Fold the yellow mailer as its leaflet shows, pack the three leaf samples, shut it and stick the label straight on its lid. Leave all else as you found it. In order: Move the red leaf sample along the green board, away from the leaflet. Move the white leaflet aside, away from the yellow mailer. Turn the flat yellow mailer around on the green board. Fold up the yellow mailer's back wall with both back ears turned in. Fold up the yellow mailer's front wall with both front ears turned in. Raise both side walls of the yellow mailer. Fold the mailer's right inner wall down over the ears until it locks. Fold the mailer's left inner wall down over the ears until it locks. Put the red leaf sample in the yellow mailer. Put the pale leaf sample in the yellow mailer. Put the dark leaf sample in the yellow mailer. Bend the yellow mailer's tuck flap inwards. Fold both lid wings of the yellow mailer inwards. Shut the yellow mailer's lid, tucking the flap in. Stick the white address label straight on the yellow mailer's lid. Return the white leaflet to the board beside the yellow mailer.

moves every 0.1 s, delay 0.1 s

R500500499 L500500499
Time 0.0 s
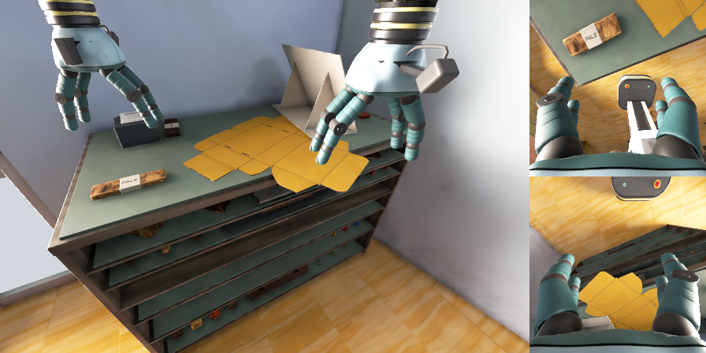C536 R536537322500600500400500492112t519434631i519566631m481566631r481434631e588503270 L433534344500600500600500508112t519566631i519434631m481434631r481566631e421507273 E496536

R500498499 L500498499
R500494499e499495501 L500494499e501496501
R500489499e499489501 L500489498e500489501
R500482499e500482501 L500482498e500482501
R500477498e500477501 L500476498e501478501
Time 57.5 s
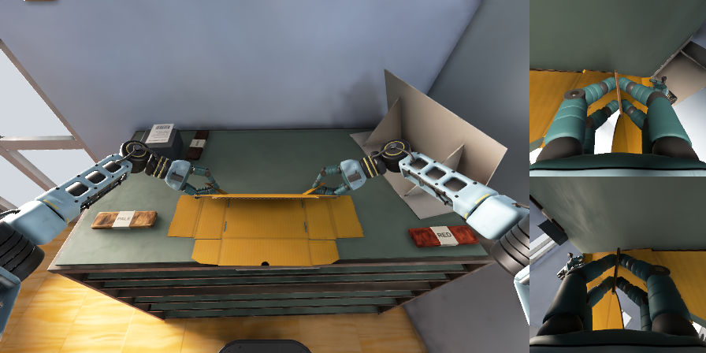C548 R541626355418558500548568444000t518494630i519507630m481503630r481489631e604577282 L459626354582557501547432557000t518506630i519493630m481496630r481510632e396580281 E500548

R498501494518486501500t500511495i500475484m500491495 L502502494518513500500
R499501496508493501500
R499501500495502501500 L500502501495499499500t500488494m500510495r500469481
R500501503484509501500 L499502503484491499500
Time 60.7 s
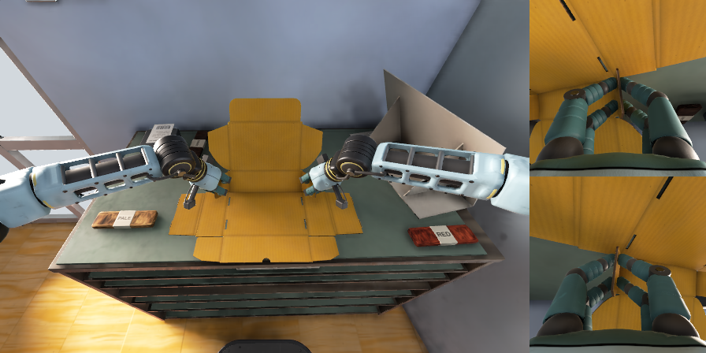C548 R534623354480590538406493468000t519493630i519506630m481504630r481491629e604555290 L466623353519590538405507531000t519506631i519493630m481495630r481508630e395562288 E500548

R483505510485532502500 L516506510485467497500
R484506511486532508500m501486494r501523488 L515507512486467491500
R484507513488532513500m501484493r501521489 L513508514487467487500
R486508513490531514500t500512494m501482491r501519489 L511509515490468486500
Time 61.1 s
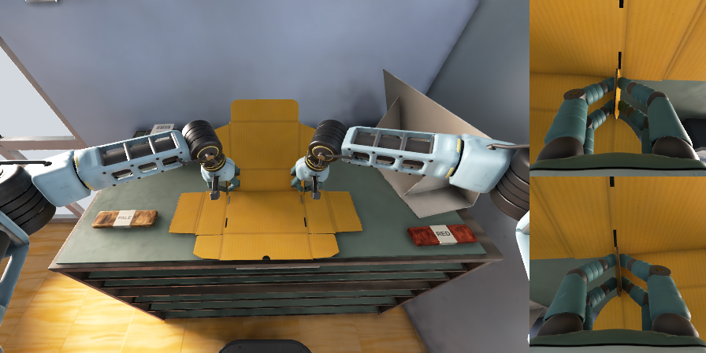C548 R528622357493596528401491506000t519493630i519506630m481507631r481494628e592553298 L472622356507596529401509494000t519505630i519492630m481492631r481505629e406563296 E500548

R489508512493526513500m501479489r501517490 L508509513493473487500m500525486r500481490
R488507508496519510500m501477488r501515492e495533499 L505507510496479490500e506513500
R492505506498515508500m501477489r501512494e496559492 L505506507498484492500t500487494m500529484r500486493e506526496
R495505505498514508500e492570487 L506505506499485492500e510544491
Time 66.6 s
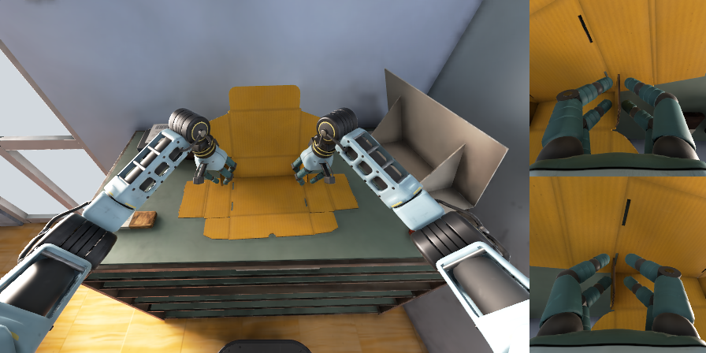C548 R532623363485597519404490475020t519482631i519518631m481517631r481483631e581588290 L467623363516597520404511524017t518517631i519484630m481483632r481515630e418589289 E500548

Ri500499500
Li500500501
hold
hold
R504481494t500496500i500504500m500504500r500496500 L496482494500501500500t500503500i500496500m500496500r500504500
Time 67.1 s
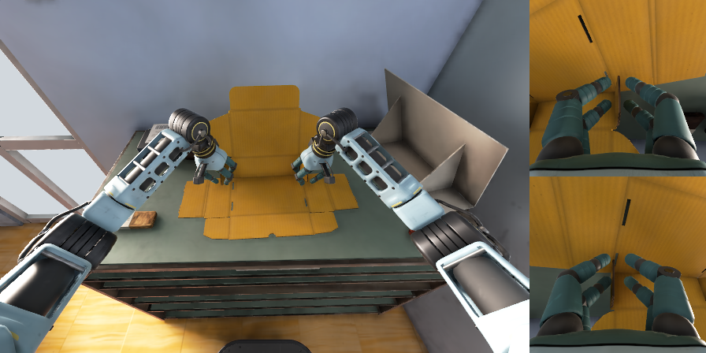C548 R532623363485597519404490475018t519483631i519517631m481517631r481483631e581588290 L467623363516597520404511524018t519518631i519483631m481483631r481517631e418589289 E500548

R507465490501497500500 L493466490500503500500
R510463485502486500500 L492463485502512500500
R511474483503474500500 L493472482504524500500
R511488482504462499500 L494487480505535500500
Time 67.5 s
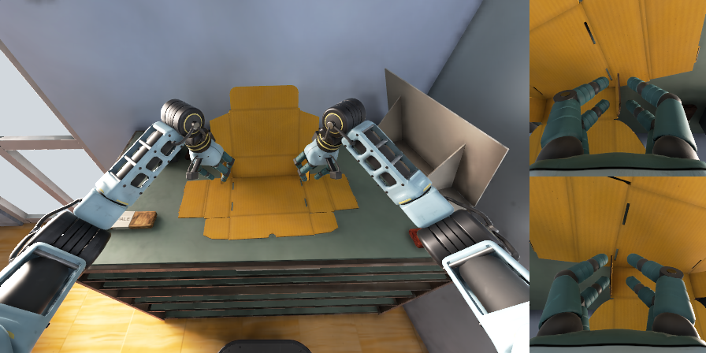C548 R534615361484597519405491470025t519479631i519520631m481520631r481479631e584587290 L465615360517597520405511529024t519520631i519480631m481480631r481520631e415587289 E500548

R511499482505455499500 L494498479507543501500
R511505481507451500500 L494505478509546501500
R511508481508450501500 L495508477510548500500
R511509480510450501500 L495509477511548500500
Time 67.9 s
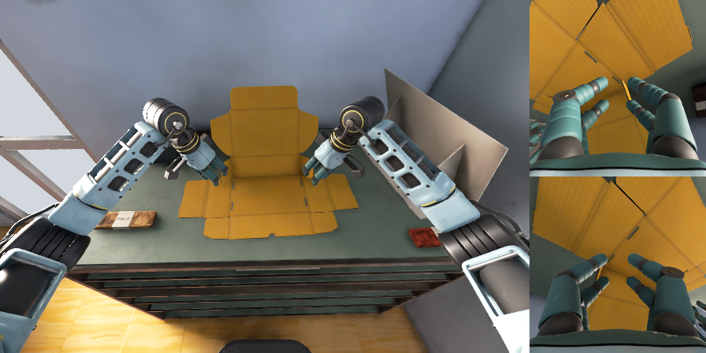C548 R537613355477596516430494429026t519479631i519521631m481521631r481479631e592585287 L463613354525595518427506568025t519520631i519480631m481479631r481521631e407586285 E500548

R511509481511450502500e519503483 L495509477512548499500
R511510481513450502500e518504482 L494510477514547499500
R511510481514451503500 L494510477515547498500
R511509481515451504500 L495510477516546498500
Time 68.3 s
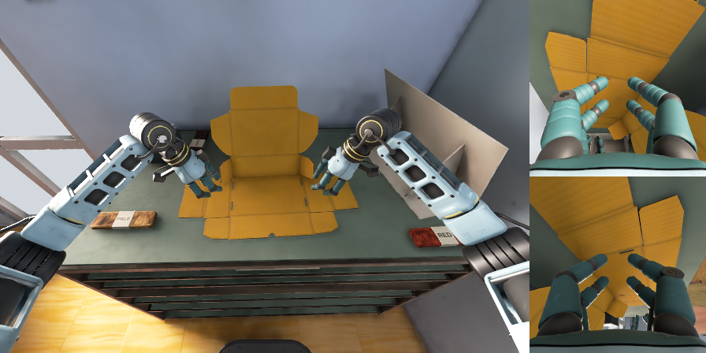C548 R541616349467594511481505402026t519479631i519521631m481521631r481479631e599586281 L461616346534593514474495596025t519520631i519480631m481479631r481521631e400587279 E500548

R511509481516452504500 L495510477517546498500
R511510481517452504500 L495510478518546498500e485502479
R511510481518452505500 L495510478519545497500
R511510481519453506500 L495510478520545497500
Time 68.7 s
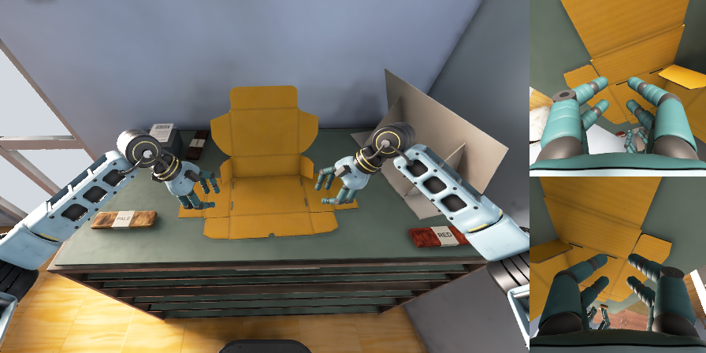C548 R544620343458590507535523409026t519479631i519521631m481521631r481479631e605586274 L460619339543590511526475593025t519520631i519480631m481479631r481521631e393587271 E500548

R511509481520454506500 L495510477521544496500
R511510481522454507500 L496510477523544496500
R511510481523454507500 L496510477524543495500
R511510481524455508500 L497509478525543495500
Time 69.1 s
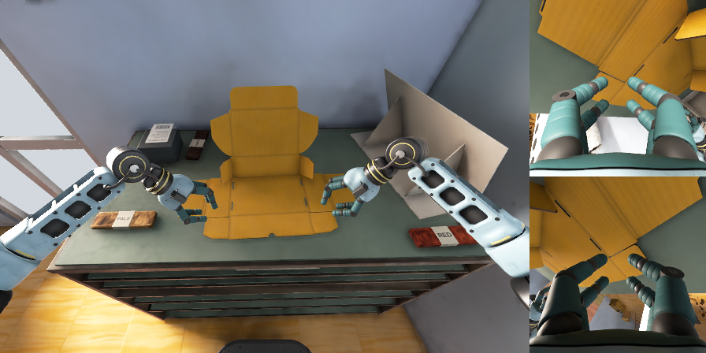C548 R548623336450586502573544448026t519479631i519521631m481521631r481479631e610586268 L459623332552585508566454560025t519521631i519479631m481479631r481521631e388587264 E500548

R510509482523458508500 L497509479524540495500
R507506487517471506500 L499506485517528497500
R504503493509484504500 L499503492509515498500
hold
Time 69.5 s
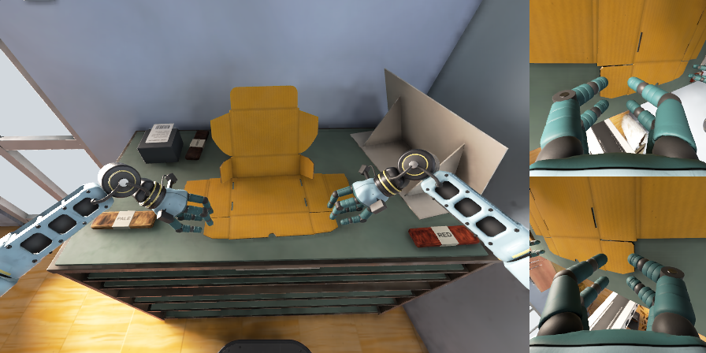C548 R551626331442582498582558499026t519479631i519521631m481521631r481479631e614585262 L458626325559580505580441512025t519521631i519479631m481479631r481521631e384585258 E500548

hold
hold
hold
R500506499500500498500 L501508499
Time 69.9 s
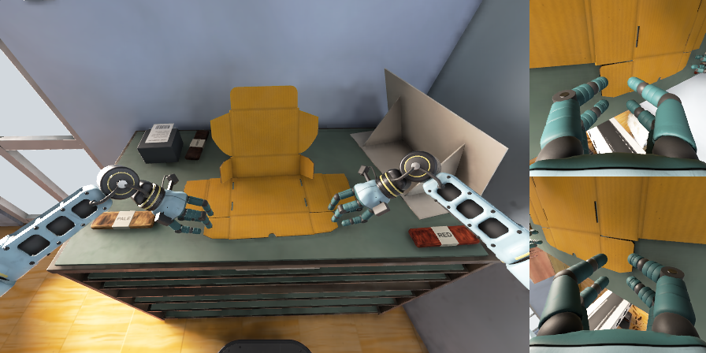C548 R551626330441581497581559505026t519479631i519521631m481521631r481479631e614585262 L458626324560580504580440506025t519521631i519479631m481479631r481521631e384585257 E500548

R499512500500499497500 L502516499
R499514500 L503517499
R497510500 L503512499
R494505499 L506506499
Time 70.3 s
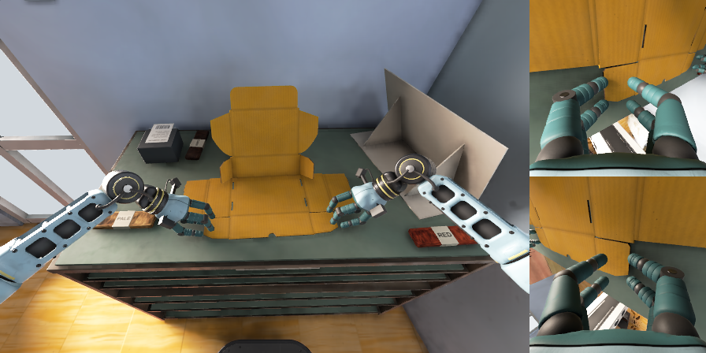C548 R551630331443582496582557505026t519479631i519521631m481521631r481479631e613586262 L459631324560580504580440506025t519521631i519480631m481479631r481521631e385587257 E500548

R491502498 L510502499
R492500499
L507502500i500498501
Ri500497501
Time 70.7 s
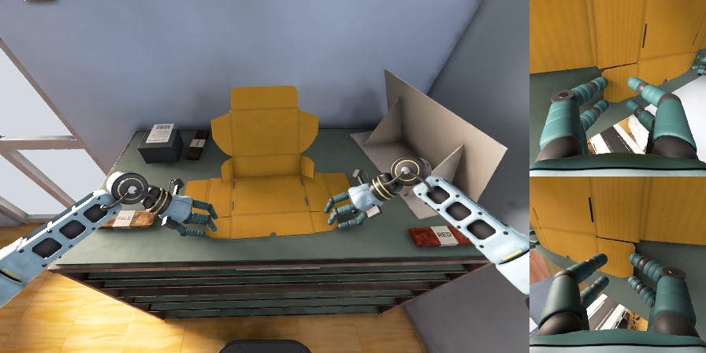C548 R549631331444583497583556505028t519479631i519523631m481523631r481479631e612587263 L460631325559580505580441506026t519521631i519479631m481479631r481521631e386588258 E500548

Rm500496500
Ri500495500
Rm500495500 Lm500501501
R496500499i500494500m500494500 L505501500
R496496499i500494500m500494499 L505496499
R495491499i500493500m500493499 L506492499i500501501
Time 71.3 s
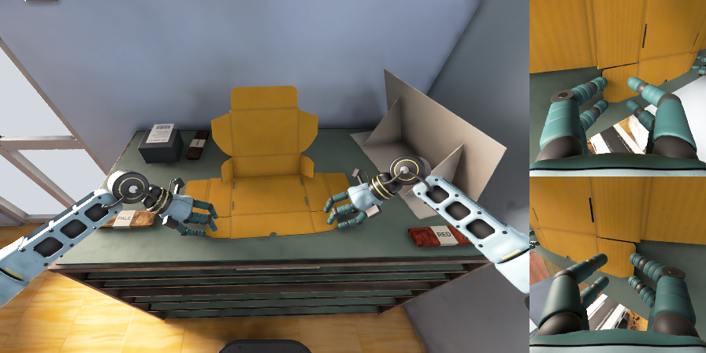C548 R549630331444583497583556505029t519479631i519524631m481524632r481479631e612587264 L460631325559581504581441507026t519521631i519478631m481478631r481521631e386588259 E500548

R494486499i500492499m500492498 L506487499
R493483498i500491498m500491498 L507484499i500504500m500505500
R491482497i500490498m500490498 L508481499i500507499m500508499
R488481497m500489497 L511481499i500509498m500510498
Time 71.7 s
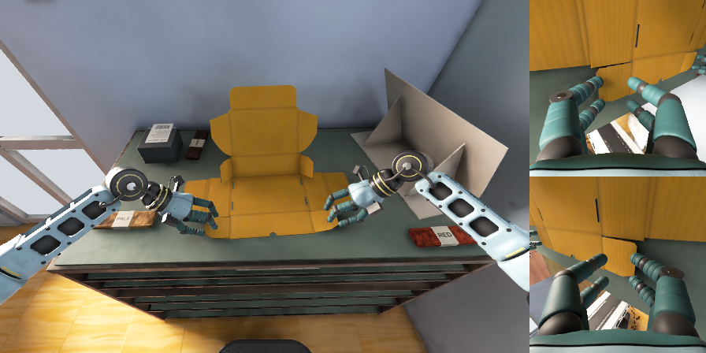C548 R548627331444583497583556505029t519479631i519524632m481525632r481479631e612586264 L461627325559581504580441507032t519521631i519473633m481473633r481521631e386587259 E500548

R485482497i500489497m500489497 L514481500i500511498m500512498
R483482498m500488497 L516481500i500512497m500513497
R482483498i500489497 L517481500i500513497m500514497
R487485498m500491498 L514484500i500514497m500514497
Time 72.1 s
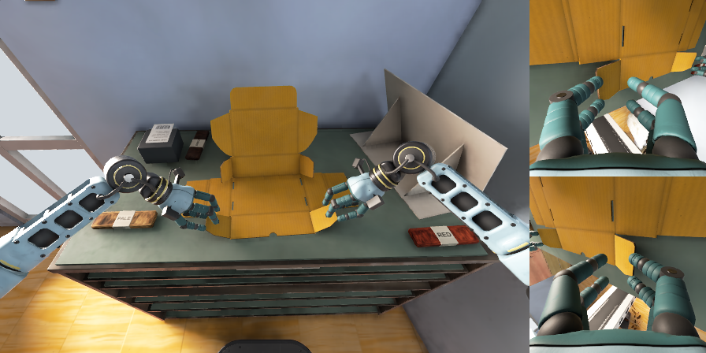C548 R546620331445583497583555505026t519479631i519521631m481521631r481479631e612585266 L463621325558581504581442507031t519521631i519474632m481473632r481521631e386586262 E500548

R496489499i500496499 L506488499m500511497
R509497499500500503500i500501501m500499500e502501495 L493498499501500497500
R520510499500500505500i500506502m500505502 L481510497501500495500i500497501m500497501
R526522499500500506500i500507502m500507502 L473523496501500494500i500494501m500493502
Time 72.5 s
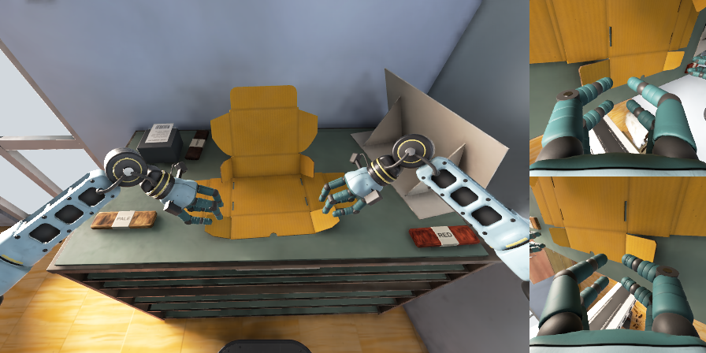C548 R544616330443582496582557505018t519479631i519513629m481513629r481479631e612584266 L466616325560580504580440506018t519521631i519486630m481487629r481521631e387586262 E500548

R530529500499500507500i500506501m500507502 L470530497501500493500i500493501m500493502
R526526501500500506500 L475527498501500494500m500495501
L485517498
R507507500
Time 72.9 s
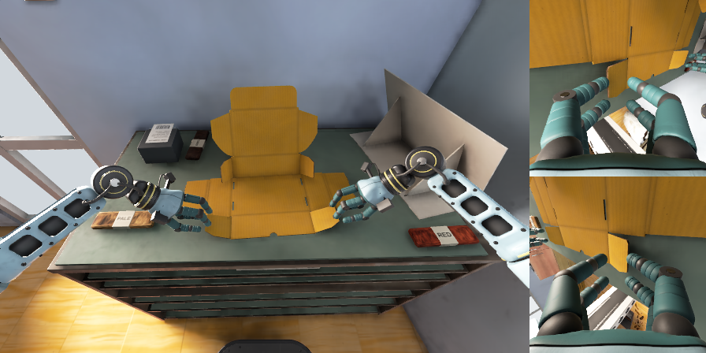C548 R552624331437578496577563505025t519479631i519520631m481519631r481479631e614586261 L457625324566575505575434506024t519521631i519480631m481481631r481521631e383585255 E500548

R502502499
hold
hold
R497507502499499500500t500501500m500499500r500501500 L504506500499499502500r500499500
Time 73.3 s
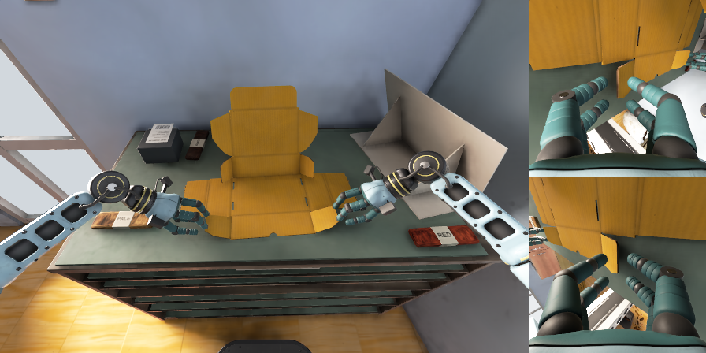C548 R554626331436577496577564505026t519479631i519521631m481520631r481479631e614586261 L455627324567574505574433505025t519521631i519479631m481479631r481521631e382584254 E500548

R494512504t500505499i500492498m500491498r500509498 L509511501499499504500t500495499i500507498m500508498r500492498
R489513504t500503500i500497500m500498500r500503500 L515511502t500498500i500503500m500503500r500497500
R484509501t500506498i500490497m500490497r500511497 L519508502t500494498i500510497m500510497r500490497
R480505499t500500501i500501501m500502501r500498501 L521504501t500501501i500498501m500499501r500500501
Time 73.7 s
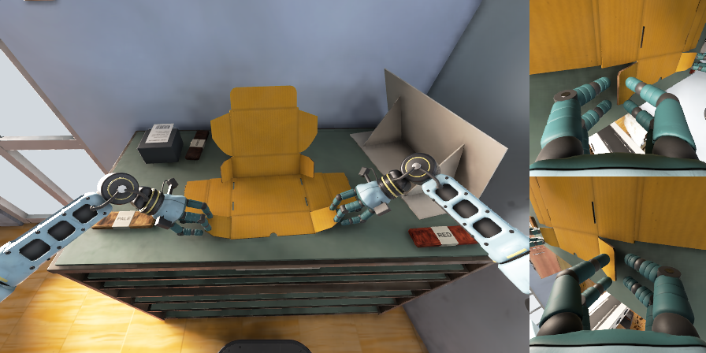C548 R552629332436577495577564505018t519482630i519517630m481516631r481484631e612588262 L458630325564577505576436507018t519518631i519483630m481484630r481516631e384586255 E500548

R480504497t500499501 L520503500t500501501i500498501r500502501
R486502498 L514501500
hold
R497500499r500499500 Lr500502500
